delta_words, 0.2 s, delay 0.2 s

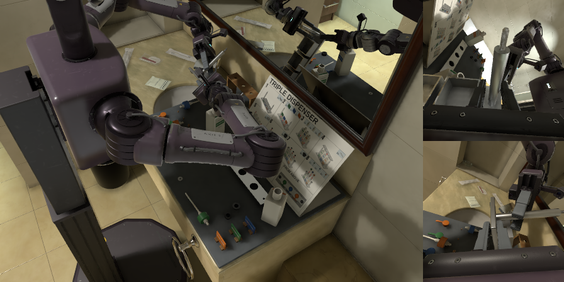R -28 815 1052, -31 36 88, 71 -53 46, 12. L -3 796 1097, 15 24 -96, -44 -86 -28, 27. Base. Camera 1080, 1 73 68, 100 -1 0

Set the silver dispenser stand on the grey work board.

R right 2 up 3 away 1 tipaway 0 close 12 L near 2 tipaway 0 B500500500
